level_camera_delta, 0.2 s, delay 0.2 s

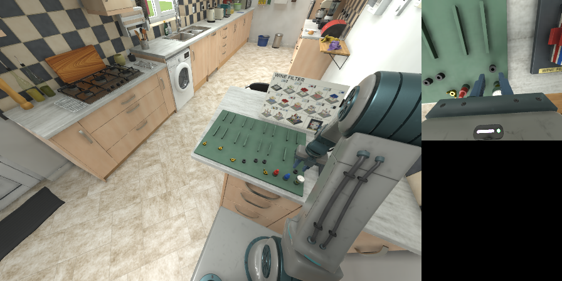R 429 599 342, 0 100 -1, 89 -1 -45, 31. Base. Camera 669, 0 76 65, 100 0 0

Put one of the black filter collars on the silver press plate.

R505541503500500500500 B500500500
